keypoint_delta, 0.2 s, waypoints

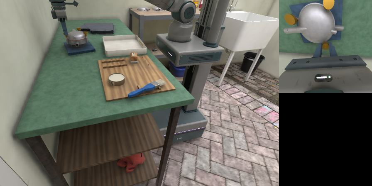R -422 263 920, 0 100 1, 45 1 -90, 23. Base. Camera 1195, 2 60 80, 100 -3 0

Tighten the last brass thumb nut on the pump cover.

R502498498507500480487500521 B500500500
